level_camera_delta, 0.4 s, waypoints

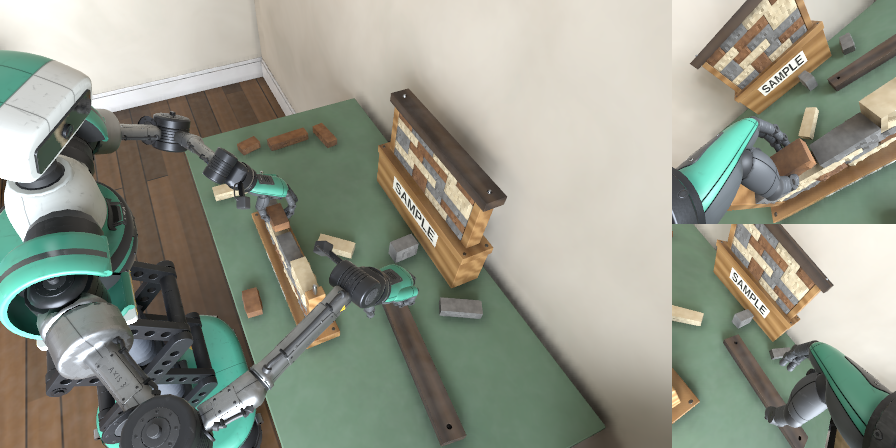R 98 798 449, 1 100 0, 75 0 66, 65, tips 15 7 125, 24 86 126, 6 86 125, -10 40 66, -21 39 59. L -148 873 740, 1 100 0, -92 1 -39, 38, tips 15 -19 124, 24 -71 125, 7 -71 125, -11 -43 56, -22 -42 51. Base. Camera 1837, 0 78 63, 100 0 0

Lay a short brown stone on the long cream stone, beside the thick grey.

R500500500t499500500i500500500m500500500r500500499l500500500 L499505502499500500485t504463487i498520495m498520493r500501500l501500500 B500500500
